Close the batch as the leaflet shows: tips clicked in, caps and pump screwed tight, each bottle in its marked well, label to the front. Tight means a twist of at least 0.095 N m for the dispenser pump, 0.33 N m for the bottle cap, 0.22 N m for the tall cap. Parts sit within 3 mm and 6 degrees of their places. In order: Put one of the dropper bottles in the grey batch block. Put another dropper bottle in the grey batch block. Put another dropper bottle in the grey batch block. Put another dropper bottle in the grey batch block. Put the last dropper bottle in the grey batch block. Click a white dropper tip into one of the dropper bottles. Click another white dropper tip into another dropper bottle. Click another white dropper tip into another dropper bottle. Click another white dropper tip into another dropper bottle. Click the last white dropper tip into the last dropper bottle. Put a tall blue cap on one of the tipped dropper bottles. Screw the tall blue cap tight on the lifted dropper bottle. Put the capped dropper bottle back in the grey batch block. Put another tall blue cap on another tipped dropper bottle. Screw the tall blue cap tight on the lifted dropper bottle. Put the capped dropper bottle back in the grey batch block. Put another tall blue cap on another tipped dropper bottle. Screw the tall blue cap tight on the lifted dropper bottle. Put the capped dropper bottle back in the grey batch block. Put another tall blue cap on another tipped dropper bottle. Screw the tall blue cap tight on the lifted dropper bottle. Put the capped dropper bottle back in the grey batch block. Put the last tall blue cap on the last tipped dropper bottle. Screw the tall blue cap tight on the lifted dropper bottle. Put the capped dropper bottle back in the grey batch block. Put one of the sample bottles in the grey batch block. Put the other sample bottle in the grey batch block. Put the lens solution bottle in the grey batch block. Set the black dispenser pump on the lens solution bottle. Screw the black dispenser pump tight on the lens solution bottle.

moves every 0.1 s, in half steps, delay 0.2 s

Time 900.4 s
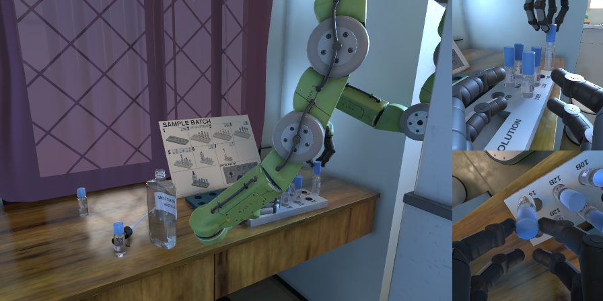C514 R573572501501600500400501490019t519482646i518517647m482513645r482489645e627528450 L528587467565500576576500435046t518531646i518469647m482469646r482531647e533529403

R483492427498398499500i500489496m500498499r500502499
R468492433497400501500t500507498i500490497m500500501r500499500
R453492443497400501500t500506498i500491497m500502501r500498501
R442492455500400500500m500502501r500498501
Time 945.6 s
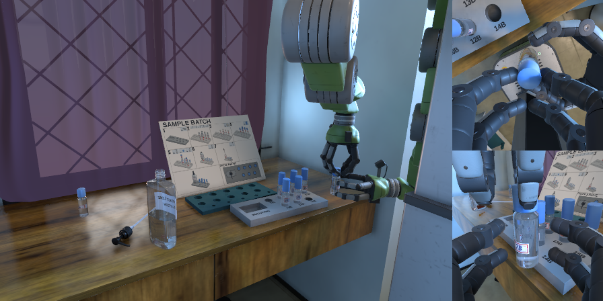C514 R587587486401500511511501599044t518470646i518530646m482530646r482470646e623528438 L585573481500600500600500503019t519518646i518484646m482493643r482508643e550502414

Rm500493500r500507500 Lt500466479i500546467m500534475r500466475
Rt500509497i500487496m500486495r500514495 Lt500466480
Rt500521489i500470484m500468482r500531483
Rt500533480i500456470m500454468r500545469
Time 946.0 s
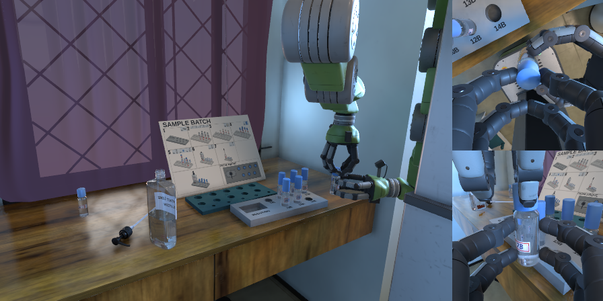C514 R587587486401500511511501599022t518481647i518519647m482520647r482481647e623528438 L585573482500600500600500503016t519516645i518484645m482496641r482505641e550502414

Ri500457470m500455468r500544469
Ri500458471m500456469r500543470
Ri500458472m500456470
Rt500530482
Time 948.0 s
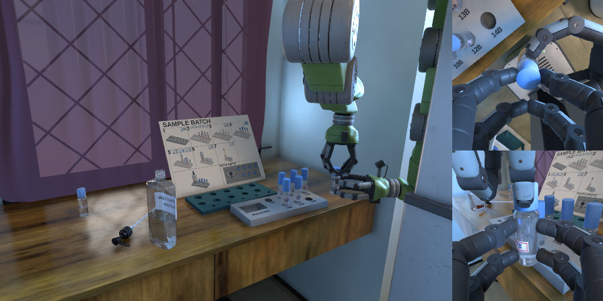C514 R588587486401500512512501599017t518483645i518516644m482516644r482483645e623528438 L585573482500600500599500485017t518517646i518484646m482495642r482505642e550502414

Rt500524488i500469484m500466482r500535479 Lt499495498i501508497m500504498r500496498
Rt500521490i500473488m500471486r500531483 Lt499500500i500499500m500499500r500501500
Rt500519491i500476489m500474487r500528485 Lt500501500
Rt500517492i500478490m500475488r500526487 Lt500502500i500499500m500499500r500501500
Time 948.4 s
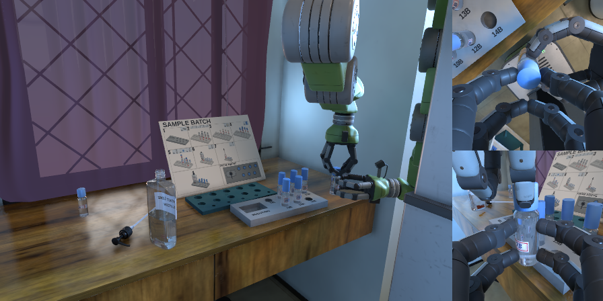C514 R587587486401500511511501599017t518483645i518516644m482516645r482483645e623528438 L584573482500600500599500486018t519517646i518484646m482494643r482506643e550502414

Rt500515493i500479490m500476489r500524488 Lt500502500i500499500m500498500r500502500
Rt500514494i500480491m500478490r500523489 Lt500506500i500495500m500492501r500508501
Ri500481492m500479491r500522490 Lt500506500i500493500m500487502r500513502
Rt500513494r500521490 Lt500504500m500486503r500513503
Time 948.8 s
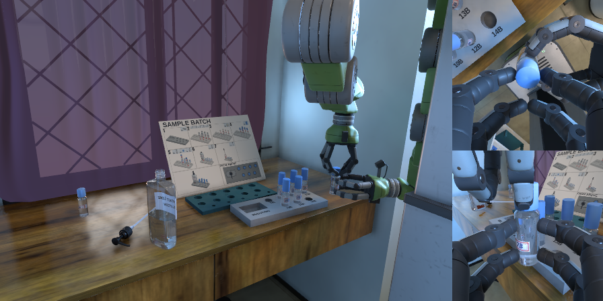C514 R587587486401500511511501599018t518483645i518517645m482517645r482483645e623528438 L584574481500600500599500486023t519519646i518481646m482492643r482508643e550502414

Rt500513495i500482493r500520491 Li500497500m500489502r500510502
Rm500479491 Lr500506502
Rm500480492 Lm500497501r500504501
L498498499501508498500m500498501
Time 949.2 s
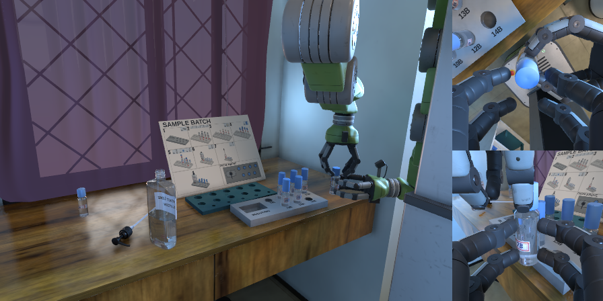C514 R587587486401500511511501599018t518483645i518517645m482517646r482483645e623528438 L584574482500600500599500485034t519525646i518475646m482479646r482521646e550502414

Rr500519491 L492498502501546498500
L486500504500588500500
L485500508500610500500
L485500510500608500500
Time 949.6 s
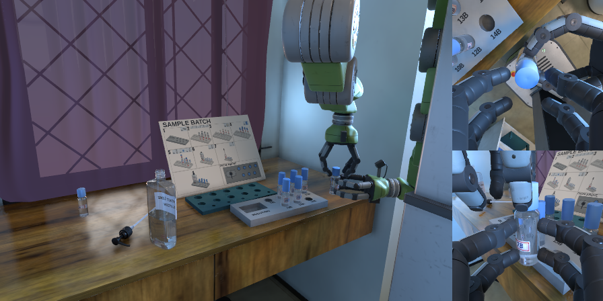C514 R587587486401500511511501599018t518483645i518517645m482518646r482483645e623528438 L584573482501600500596499473035t519525646i518475646m482475647r482524647e549503413

L492500507500570500500
hold
hold
hold
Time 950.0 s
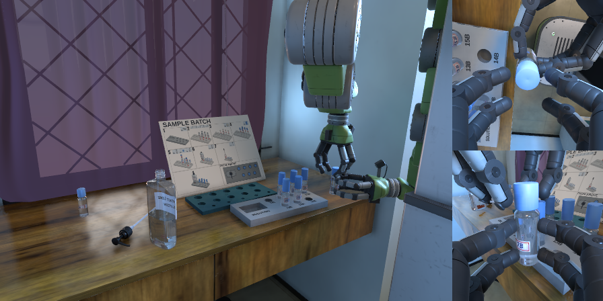C514 R587587486401500511511501599018t518483645i518517645m482518646r482483645e623528438 L581574484500600499557499418035t519525646i518475646m482475647r482525647e549505414

Rt500521490i500470485m500468483r500531484 L498498499502500501500t500495500i500505500m500506500r500494500
Rt500530483i500459473m500457471r500542472 L496500498504502502500t500489500i500511500m500511500r500489500
Rt500530482i500458472m500456470r500543471 Lt500488500i500511500m500512500r500488500
Rt500524488i500466481m500465480r500534480 Lt500497499i500505499m500505498r500495498
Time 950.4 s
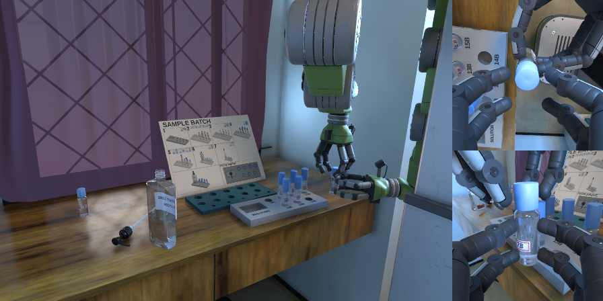C514 R587587486401500511511501599018t518483645i518517645m482517646r482484645e623528438 L581574484500600500556500417033t519524646i518475646m482476647r482524647e549505414

Rt500508497i500488495m500487495r500512495 Lt500487494i500521491m500520491r500481491
Rt500499500i500501500m500501500r500499500 Lt500474486i500537478m500534479r500467479
Rt500498500i500501500m500501500r500498500 Lt500467479i500545468m500540471r500461471
Rt500498500i500501500m500501500r500498500 Lm500532476r500467476
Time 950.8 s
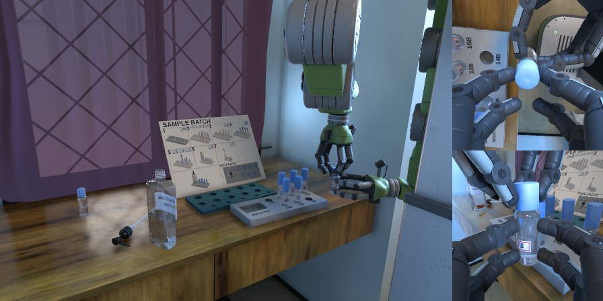C514 R587587486401500511511501599017t518484645i518517645m482517646r482484645e623528438 L581574484499600501555501416019t519517646i518482646m482488644r482511644e549505414

Rt500498500i500501500m500501500r500498500 Lt500466479i500546468m500533475r500466475
Rt500494500i500506500m500506500r500494500 Lt500467481r500466476
Rt500491501i500509500m500509500r500490500
Ri500508501r500491501
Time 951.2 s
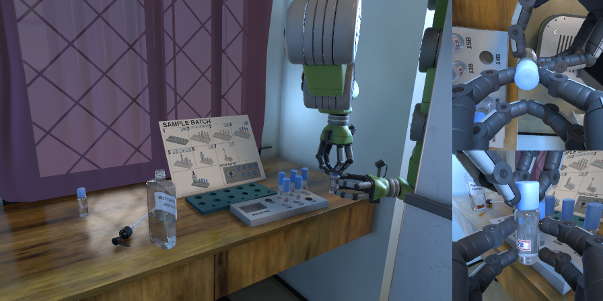C514 R587587486401500511511501599023t518481645i518520646m482520646r482481645e623528438 L581574484499600501555501416016t519515645i518483645m482495641r482505641e549505414

Rt500495501
hold
Ri500501500
hold
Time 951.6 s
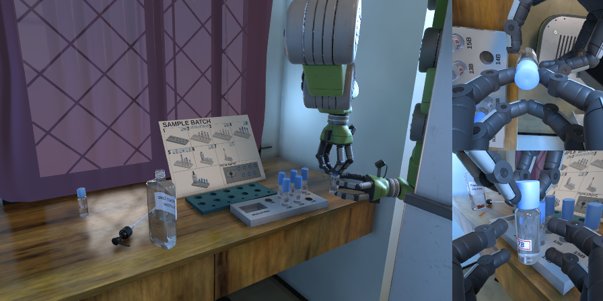C514 R587587486401500511511501599039t518472646i518528646m482528646r482472646e623528438 L581574484499600501555501417016t519515645i518483645m482495641r482505641e549505414

hold
L486484501
L471468503
L458456502500502500500e490492490
